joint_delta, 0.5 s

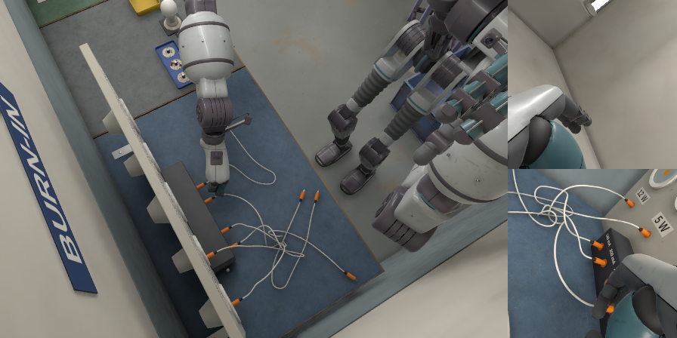R joints 108 44 -108 102 63 -34 13, 740 -91 860, 14 -10 -99, 56 83 0, 6, tips 24 39 133, 26 78 135, 8 54 93. L joints 93 15 5 128 18 -87 6, 641 270 1645, 96 -6 -27, -27 2 -96, 119, tips 21 14 152, 30 -130 154, 6 -130 154. Torso joints 480. Base. Camera 912 284 2021, -23 -27 -94, -79 62 2

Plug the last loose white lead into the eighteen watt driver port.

R418468595616245217971501t500500500i500500500m500500500 L499500500500500500500500t500500500i500500500m500500500 B500500500
